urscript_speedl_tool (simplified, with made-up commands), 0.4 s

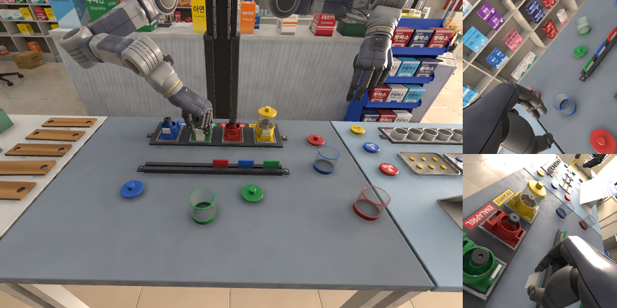R -87 355 533, 0 100 0, 100 0 -2, 10, tips 15 28 124, 16 62 125, 6 45 63, -10 42 56, -22 42 51. L 336 243 558, 0 100 0, 36 0 93, 29, tips 15 -25 125, 23 -69 126, 6 -69 125, -10 -40 66, -21 -39 60. Base. Camera 445, 1 64 77, 100 -2 0

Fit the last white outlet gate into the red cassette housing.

right: speedl(in_tool([0.118, 0.178, -0.012, 0.01, 0.00, 0.02]), a=5)
right: rq_move(255)
right: set_thumb([0.000, 0.000, 0.000])
right: set_index([0.000, 0.000, 0.000])
right: set_middle([0.000, 0.000, 0.000])
right: set_ring([0.000, 0.000, 0.000])
right: set_little([0.000, 0.000, 0.000])
left: speedl(in_tool([-0.001, 0.000, 0.000, 0.00, 0.00, 0.00]), a=5)
left: rq_move(177)
left: set_thumb([0.000, 0.000, 0.000])
left: set_index([0.000, 0.000, 0.000])
left: set_middle([0.000, 0.000, 0.000])
left: set_ring([0.000, 0.000, 0.000])
left: set_little([0.000, 0.000, 0.000])
set_base([0.000, 0.000, 0.000])
